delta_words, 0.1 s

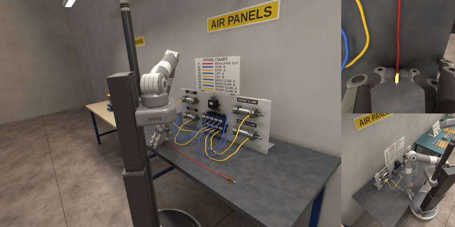R -124 689 1359, -1 100 -1, -81 -2 -59, 5, tips 0 -17 158, 30 106 171, 0 12 160, -30 106 171. Base. Camera 701, -3 31 95, 100 10 0

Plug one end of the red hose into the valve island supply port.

R right 2 up 22 away 3 tipaway 1 tipright 1 close 5t500518488i500495503m500472480r500495503 B500500500
